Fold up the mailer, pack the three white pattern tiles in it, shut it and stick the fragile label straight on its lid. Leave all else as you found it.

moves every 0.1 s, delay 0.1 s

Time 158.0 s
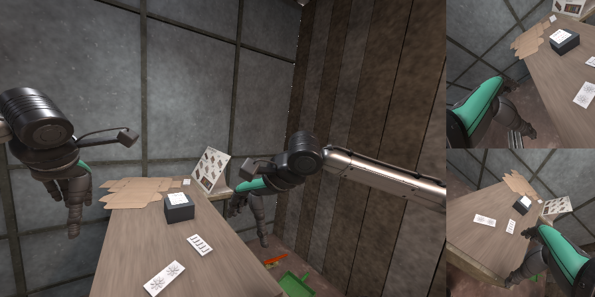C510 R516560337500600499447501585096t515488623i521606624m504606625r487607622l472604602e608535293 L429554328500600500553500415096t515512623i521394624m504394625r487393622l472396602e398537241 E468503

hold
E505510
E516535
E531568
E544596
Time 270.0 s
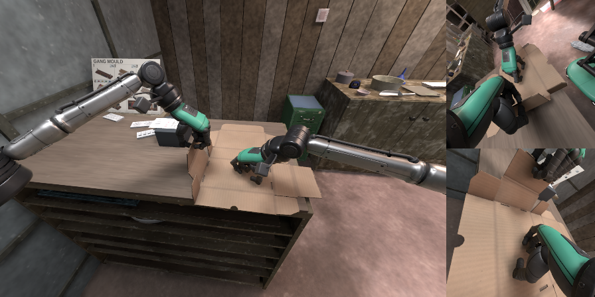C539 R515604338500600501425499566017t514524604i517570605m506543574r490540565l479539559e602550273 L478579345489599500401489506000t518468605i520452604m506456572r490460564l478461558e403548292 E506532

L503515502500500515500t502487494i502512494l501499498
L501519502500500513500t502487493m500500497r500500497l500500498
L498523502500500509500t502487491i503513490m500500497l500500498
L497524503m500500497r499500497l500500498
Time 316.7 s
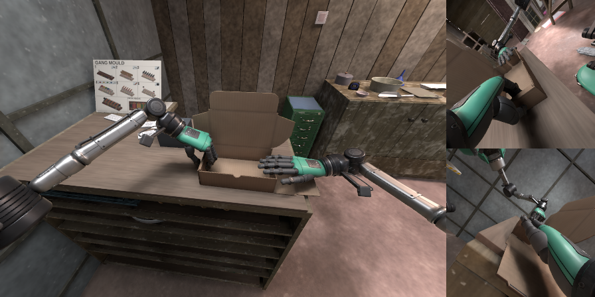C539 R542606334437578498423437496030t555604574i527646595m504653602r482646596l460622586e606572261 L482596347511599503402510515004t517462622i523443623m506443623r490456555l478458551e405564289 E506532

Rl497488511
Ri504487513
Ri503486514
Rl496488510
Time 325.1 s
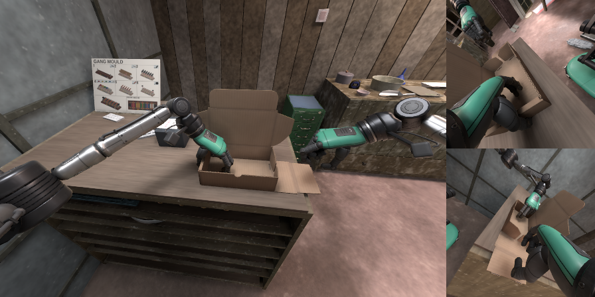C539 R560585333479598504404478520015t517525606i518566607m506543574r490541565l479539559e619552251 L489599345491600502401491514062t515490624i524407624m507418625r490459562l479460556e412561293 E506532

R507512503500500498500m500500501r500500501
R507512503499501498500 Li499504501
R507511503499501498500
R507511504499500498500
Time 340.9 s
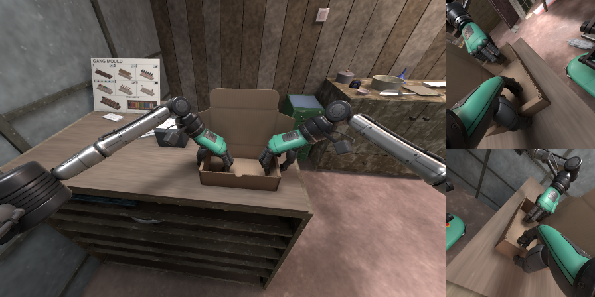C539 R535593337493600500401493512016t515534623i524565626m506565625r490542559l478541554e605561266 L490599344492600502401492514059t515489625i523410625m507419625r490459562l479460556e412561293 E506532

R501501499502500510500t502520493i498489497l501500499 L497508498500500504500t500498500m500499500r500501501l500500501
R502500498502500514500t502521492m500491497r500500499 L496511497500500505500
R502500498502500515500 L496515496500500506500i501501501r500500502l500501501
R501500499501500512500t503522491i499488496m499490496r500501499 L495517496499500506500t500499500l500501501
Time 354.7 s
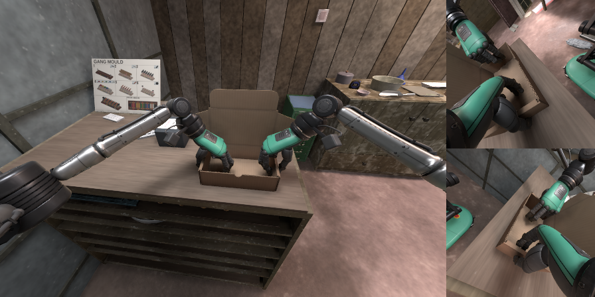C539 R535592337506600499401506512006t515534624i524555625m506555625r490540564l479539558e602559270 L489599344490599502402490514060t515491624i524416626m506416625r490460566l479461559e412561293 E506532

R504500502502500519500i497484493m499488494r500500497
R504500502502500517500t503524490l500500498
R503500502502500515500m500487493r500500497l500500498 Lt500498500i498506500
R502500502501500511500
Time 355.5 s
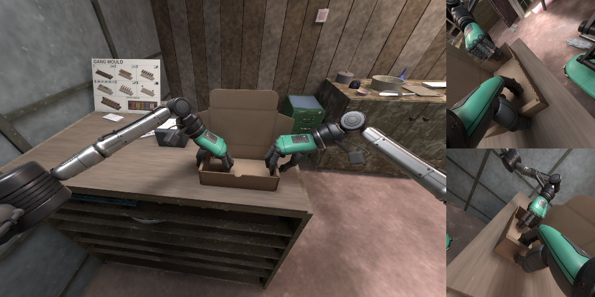C539 R535592337471596504405471512003t516536623i528554626m507555625r491541557l479540553e607566261 L489599343490599502402490515060t514491625i524416625m506416625r490460566l479461559e411561293 E506532

Lm501498501
R500500503
R500501503i503482492r500502499l500501499 Lt501499500
R500504503
R501508503
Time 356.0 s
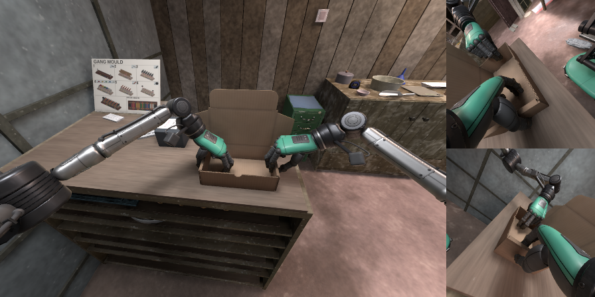C539 R535592337471596504405471511003t514536623i517554625m506555625r490543556l478541551e607566261 L489599344490599502402490515060t515491624i524416625m506416625r490460566l479461559e411561293 E506532

R501512503500500501500e501501498
R501515503
R501518503499500499500t502522491i502481492 Li498506500
R500520503498500496500t504524490i503484493m499487493
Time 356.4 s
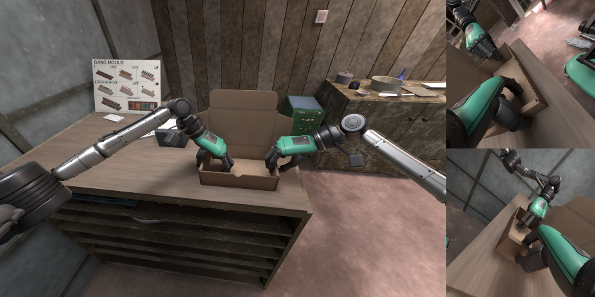C539 R536593337470595505405469511003t514537622i518555626m507556625r490543556l478542551e607566261 L489599344490599502402489514060t515491624i523416625m506416625r490460566l479461559e412561294 E506532

R498520502497500493500 Lt501498500
R497520501497500491500
R497520501497500490500 Li499505501
R497521502496499491500
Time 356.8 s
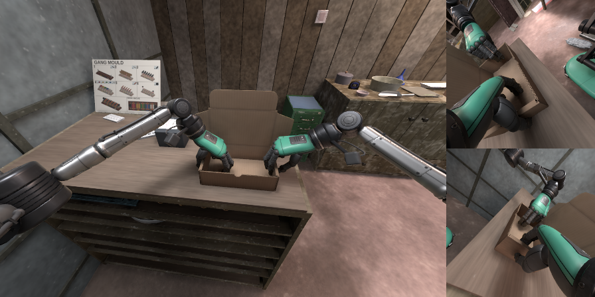C539 R536593338478597505403477512002t516539622i523556626m508557625r490543556l478542551e607565263 L489599344490599502402489514060t515491624i523416625m506416625r490460566l479461559e412561294 E506532

R498523502496499492500 Lm501497502
R499524502497500493500
R499523501498500494500 Lt501498500
hold
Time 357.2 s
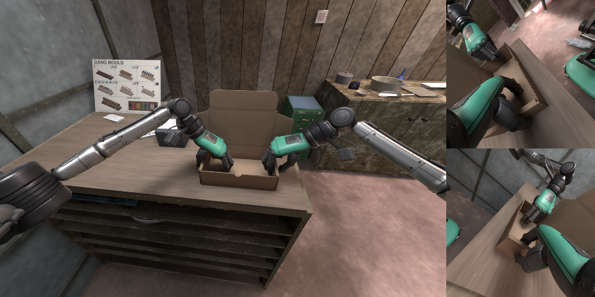C539 R536594338487599504402486512003t516538622i523556626m508556625r490543555l478542551e606564265 L489599344490599502402489514060t515491624i523416625m506416625r490460566l479461559e412561294 E506532

hold
R500523502497500498500 Lm502498501
hold
hold
R500518501t502520492i498486494m498489495 L494513503499500504500t501499500
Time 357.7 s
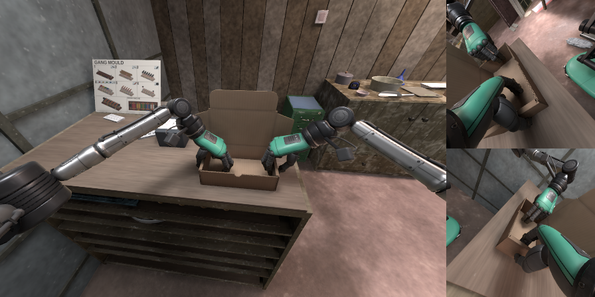C539 R535594338488599504401488512003t515537622i523555626m508556624r490543555l478542550e606563266 L489599344490599502402489514060t515490624i523416625m507416625r490460566l479461559e412561294 E506532

R500513501498499499500t502517494i498487495m498490496 L493508503499500502500i500505500m500502500
R500508500499499500500t502515495i498488496m498491497 L491502504499500499500t500499500i501505500m499505500
R499503499500500500500t501513496i497489496m498492497 L490496504500499498500t499500500m499505500
R499502499t501513496i498490496m499493497 L492493504500499498500i500505500m499505500
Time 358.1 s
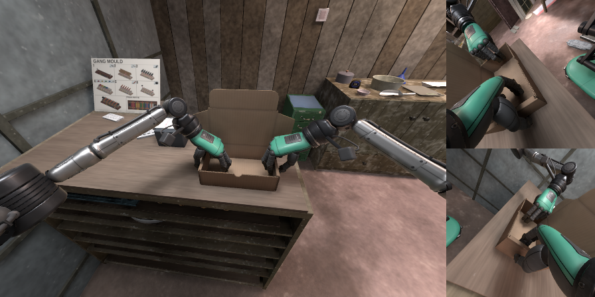C539 R535593336488599504401488511004t516536623i524555626m507556625r490543556l478542550e606563264 L487599343492600501401492514056t516490624i524420626m507417625r490460566l479461559e410561292 E506532

Rt501513496i498491497 L495493502500500498500i500505500m500505500
R500503500t501513496m500494497 L495496502499500498500i500505500m500505500
Ri498492497 L495498502i500506500m500505500
Rt501512496m499494497 L494499503499499498500i500506500m500505500
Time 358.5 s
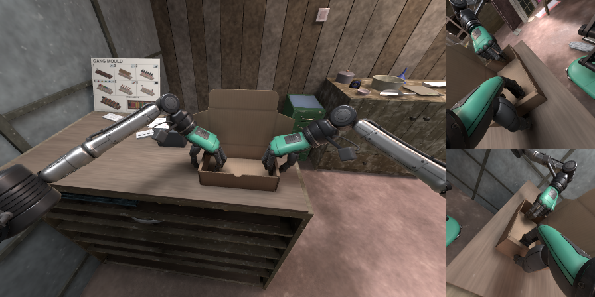C539 R535593336488599504401488512004t515536623i524555626m507556625r490543556l478542550e606563263 L485596344496600501401496514050t515490624i524425626m506423625r490459566l479461559e408561290 E506532

L494499503i500506500m500505500
L494499502499499498500i500506500m500505500
L494500502i500506500m500505500
Li500506500m500505500
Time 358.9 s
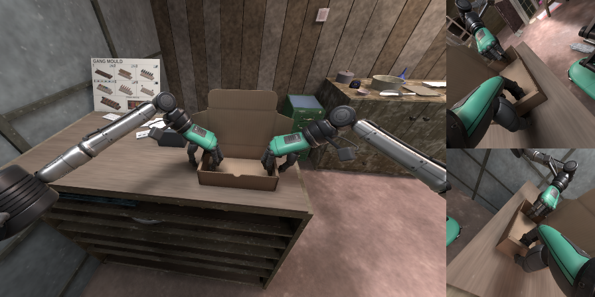C539 R535593336488599504401488512004t515536623i524555626m506556625r490543556l478542550e606563264 L483595345498600500401498513043t515490624i524433626m506430625r490459566l479461559e407561290 E506532

L498502501i500506500m500505500
Li500506500m500505500
Li500506500m500505500
Li500506500m500505500
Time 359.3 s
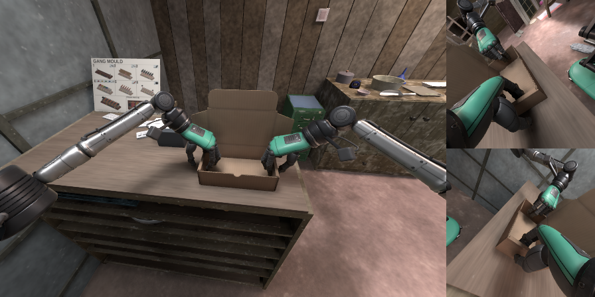C539 R535593336488599504401488512004t515536623i524555626m506556625r490543556l478542550e606563264 L483595345498600500401498513036t515490624i524441626m506436625r490459566l479461559e407561290 E506532

Li500507500m500505500
Lm500505500
Rt501510497 Li500501499m500505500
Lm500505500
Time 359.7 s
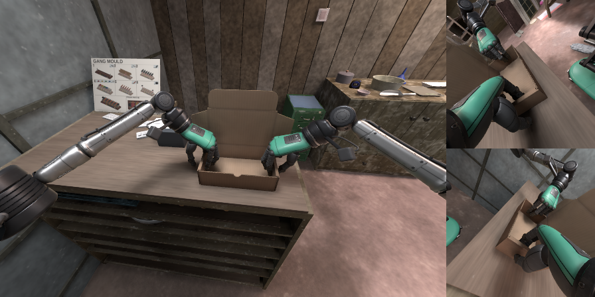C539 R535593336488599504401488512004t515536623i524555626m506556625r490543556l478542550e606563264 L483595345498600500401498513031t515490624i524445627m506442626r490459566l479461559e407561290 E506532

Lm500506500
Lt500492500i499504499m500501499
R502502499 Lt501487499i498507498m500503497r500500499l500500499
R502499499 L499499500t501483498i498509497m499505496r500500497l500500497
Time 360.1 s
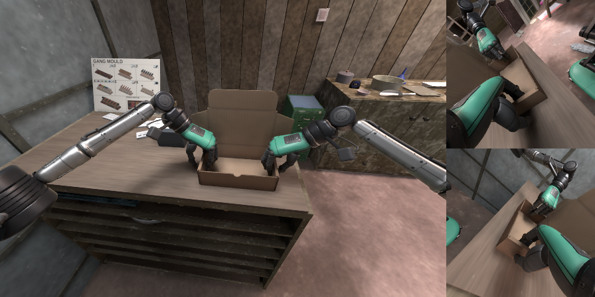C539 R535593336488599504401488512004t515536623i524555626m506556625r490543556l478542550e606563264 L483595345498600500401498513025t515486624i524445626m506445626r490459566l479461559e407561290 E506532

R501496498 L499495498t501486498i498509497m499506497
R501490493500499500500 L498489492500499499500t500489498i498509497m499508497r500500497l501499497
R501488488 L498487485500498499500t500493499i498511497m500508498r500500497l501499498
R502490485500498500500 L497490482500498500500t500494499i498511497m500508498l501499498
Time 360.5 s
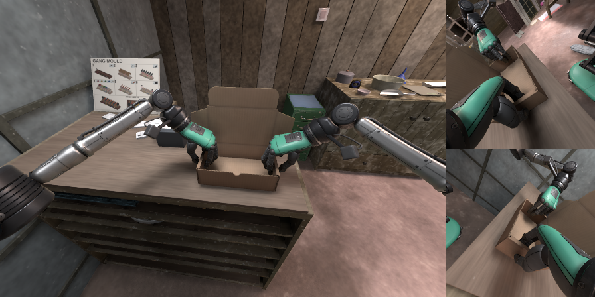C539 R535591334488599504401487511004t515537623i524556626m506557625r490543556l478542550e607562263 L483592343499600500401499512006t516470622i524449625m506448624r490460562l479460556e406560289 E506532

R502494486 L497494483500498501500r500500497l500500498
R502498491 L497498490l500500498
Lr500499497l500500498
R502500499 L498500500l500499498
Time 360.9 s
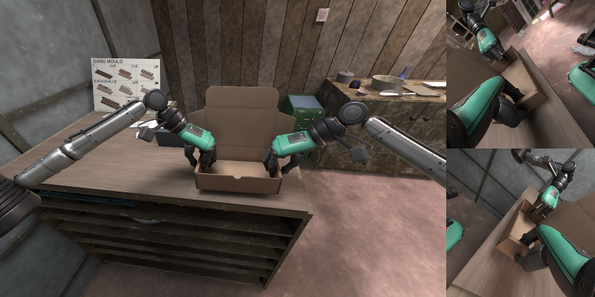C539 R534589330487599504401487509004t515537623i524556626m506557626r490543556l478542550e609562261 L483590337499600500401499510005t516471623i525451626m506450625r490460559l479460553e402560287 E506532

Lt501493498
Lr499499499
L498500500l500499499
Lr500499499
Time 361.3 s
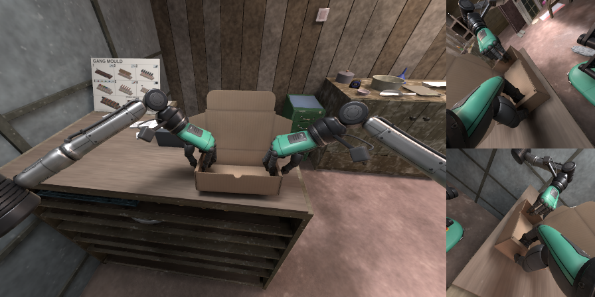C539 R534588330487599504401487509004t515537623i524556626m506557626r490543556l478542550e609562261 L483590337499600500401499510005t516471623i525451625m506450625r490458557l478459551e402560287 E506532

Lr500499499 B501506495
Lt501493498 B502517487
R501501500500500499500t500509497i498489496m500492496 B504530477
B506542468
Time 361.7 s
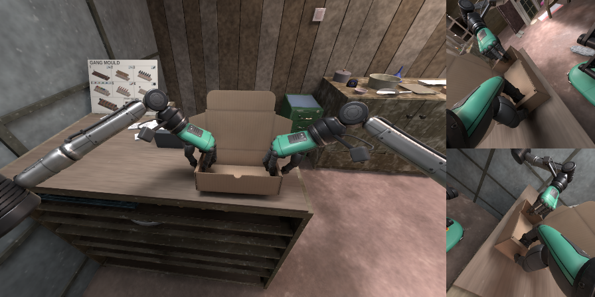C539 R534588330487599504401487509004t515537623i524556626m506557626r490543556l478542550e608562261 L482590337498600500401498510005t516471623i525451626m506450625r490457556l478458551e401560286 E506532

B507551461
B508558455
B510562451
B511565449
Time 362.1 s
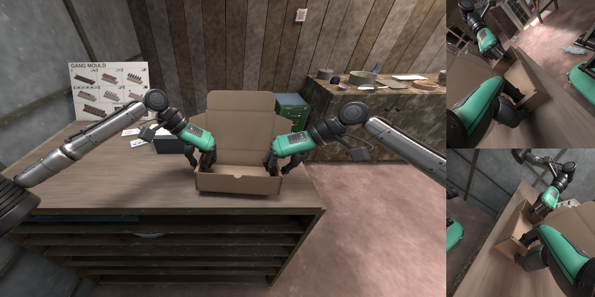C539 R534588330488599504401487509004t515537623i525556626m507557626r490543556l478542550e611562262 L483590337499600500401499510005t516471623i525451626m506450625r490457556l478458551e404560284 E506532

R502501501 B510565450
B510562452
Lt502493498i496510496m499507496 B509556456
B507548462
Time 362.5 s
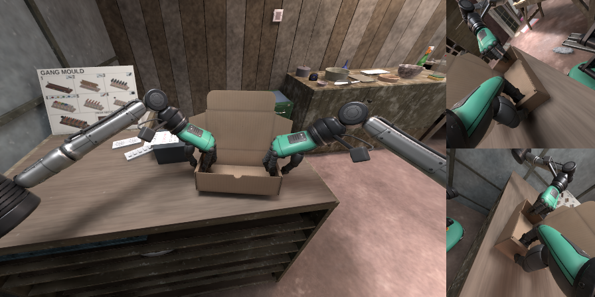C539 R535588330488599504401488509004t515537623i525556626m507557626r490543556l478542550e612562262 L483590337499600500401499510005t516471623i525451626m506450625r490457556l478458551e404560284 E506532

B505539470
B504528478
B502515488
hold
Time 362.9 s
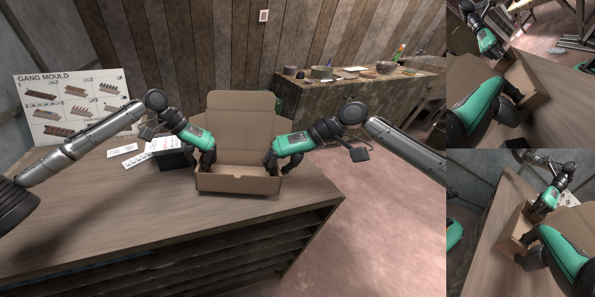C539 R535588330488599504401488509004t515537623i525556626m507557626r490543556l478542550e611562261 L483590337499600500401499510005t516471623i525451625m506451625r490457556l478458551e403560286 E506532

hold
hold
hold
hold
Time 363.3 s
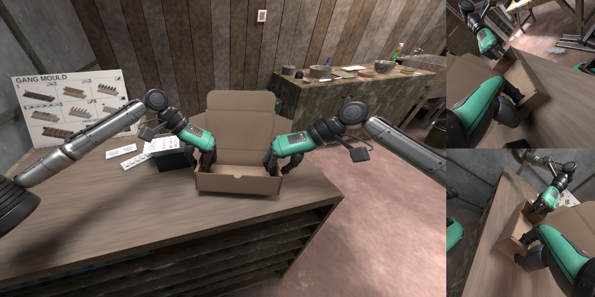C539 R534588330487599504401487509004t515537623i525556626m507557626r490543556l478542550e608562261 L483590337499600500401499510005t516471623i525451625m506451625r490457556l478458551e401560287 E506532

R499502500500500500500t501509497i496488496 L499503500
R500506500 L500506500500500500500
R502511499 L501510499
R502513499 L499513500
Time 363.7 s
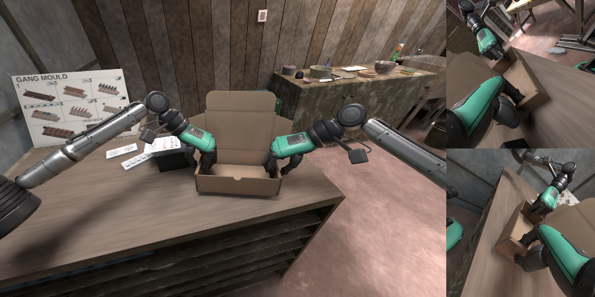C539 R534590330487599504401487509004t515536623i523555626m507556625r490543556l478542550e609562260 L483591337499600500401499510005t516472623i524452625m506452624r490457556l478458551e402561287 E506532

R501512500i499490496 L499512500t503491498i497508497m500505498
R501509500 L498509501
R501509500 L498508501
L498508501
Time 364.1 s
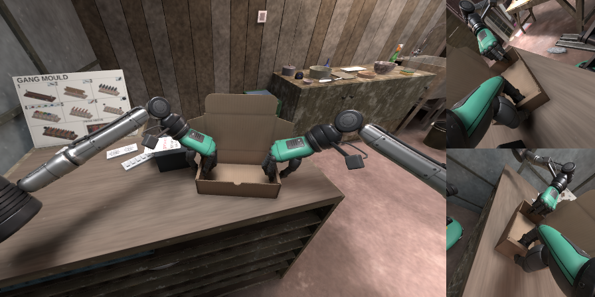C539 R534593331487599505401486509004t515536623i524555626m507556624r490543556l478542550e609563260 L483594338499600501401499510005t517472623i524453625m506453624r490457556l478458551e402562287 E506532

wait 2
R501507500t501508497i498493497m500496498 L498506501t501492499i498505498m499502499
R500506500t500503499i499498499m500498499 L498505501t500497500i499502500m500501500
R500504500t500499500i500501500m500501500 L497504501t500501500i500499500m500499500
R499502500500500499500t500499500i500501500m500501500 L497501501
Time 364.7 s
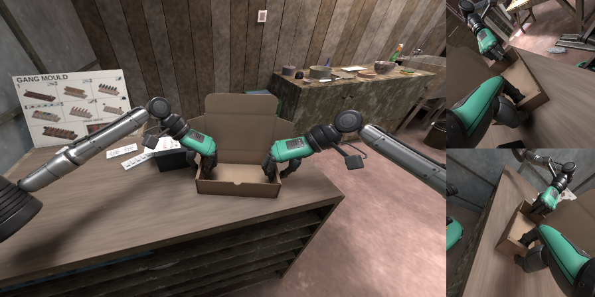C539 R534593330487599504401487509005t515535623i524556626m507556624r490543556l478542550e609564260 L483594337499600500401499510006t517473624i524452625m506452624r490457556l478458551e402562286 E506532

R498499501500500497500t500498500i500502500m500502500 L495494500500499501500t500502499i500499500m500499499
R499496501499500494500t500498500i500502500m500502500 L494486499t500503500i500499501m500498500
R500492500497500491500t500494501i500506500m500506500r500499501l500499501 L493475499t500505500i500494500m500493500r500501501l500501501
R501488500496500489500t500490501i500510499m499511500r500499502l501497503 L491468499500498499500t499510501i500481500m500484500r500503503
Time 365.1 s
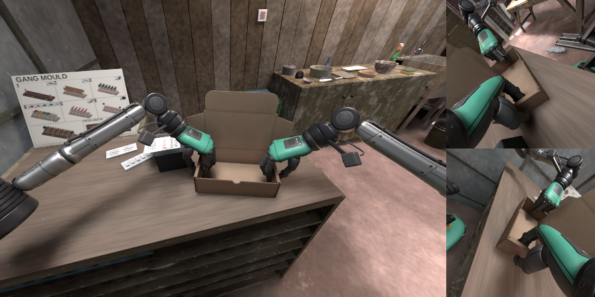C539 R534592330493600503401492509012t515533623i524560626m507561625r490543556l478542551e608563261 L482591337498600500400498509012t517476623i525448626m507448625r490457556l478458551e401561286 E506532

R501480500497500492500t500492501i500512498m499511500r500498506l500499504 L481468500500494499500t498514501i499471498m500478499r500502506l501502505
R502472500t500496500i499510498m499506500r500499504l500499503 L470473501500490498500t499516501i497471497m500480500l500501503
R505467499499504501500i499502500m500500501r500499506l501500505 L459480501500487498500t499517501i498481499m500480501r500500503l501501506
R508468497498508503500m500498500r500499505 L451486501500484499500t500514500i499488500m500483501r500500502e468486471
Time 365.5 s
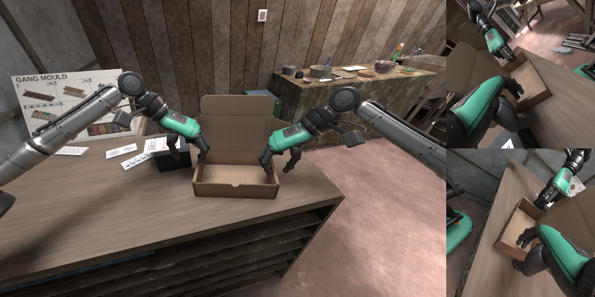C539 R535583330502600500400502510032t515525624i524573624m506572625r490541561l478539555e606558266 L472579337500600500400500499056t516492624i523417624m507424624r490460562l478460555e396557283 E506532

R513473495497512504500i500497501l501500504 L446489503499482500500i501495502r500500502l501501504
R517478494496515503500i500498500r500500502l500500502 L445491504499482500500t500502500i501498501r500500502
R520481494495517503500 L446493507500482500500t500498500r500500502
R520482494495517503500 L447495511500482500500t500496500r500500502
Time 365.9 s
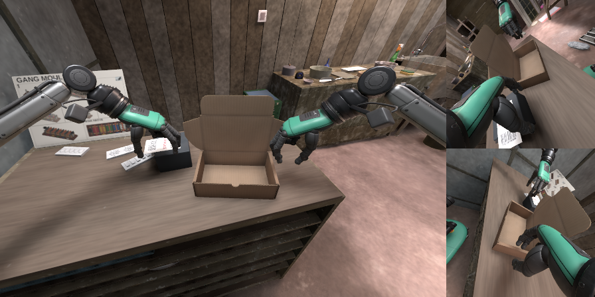C539 R541573328497600495404498528030t515525624i524570625m506570625r490540566l479539559e610555263 L450575339501600500403501474078t515503624i524409626m507410625r490460564l479461559e383551271 E506532

R520483493495518503500e516489480 L447497515500481500500t500496500
R520483493495518503500 L447499518500482500500t499496500
R520483493495518503500 L447500519500482500500
R521483493495518503500 L448500519500482501500
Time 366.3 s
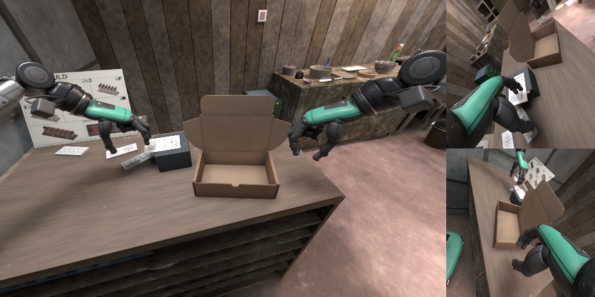C539 R549566325491599490415497552030t515525624i523569625m506570625r490540566l479539559e616550255 L428573346502600500414501450073t515498624i524410625m507410625r490460566l479461560e377547261 E506532

R521483493495518503500 L448500519500482501500
R520482493495517503500 L448500519500482500500
R519483494495516503500 L447500519501481500500
R517485494496515502500 L447500519501481501500e500497501
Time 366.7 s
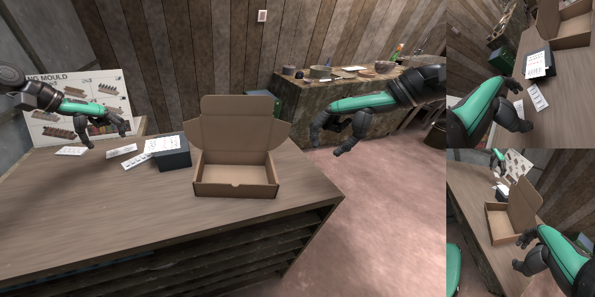C539 R557558322483598486431498572030t515525624i523569625m506570625r490540566l479539559e621547247 L406574354502600500430501429072t515497625i524410625m507410625r490460566l479461560e376545258 E506532

R513489495497512501500 L448500519500482501500e502497505
R509492497498508501500 L449500519500482500500
L448500519501482500500
L448500520501482501500
